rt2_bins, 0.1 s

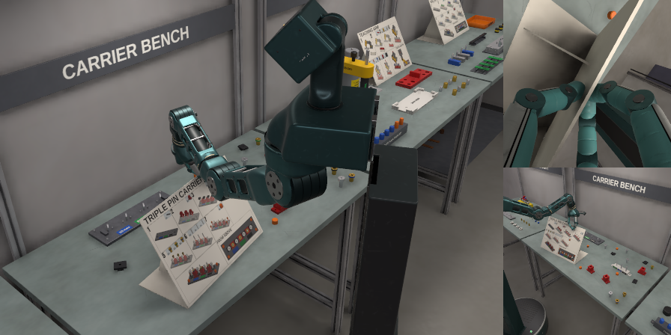R 432 -440 248, -47 -17 -87, -87 28 41, 0, tips 0 -11 152, 6 3 150, -6 4 152. Base. Camera -72 952 1174, 21 -83 -52, -97 -24 -1

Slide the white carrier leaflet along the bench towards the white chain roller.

0 130 132 128 128 128 128 253 128 128 128 128 128 128 128 128 128 128 128 128
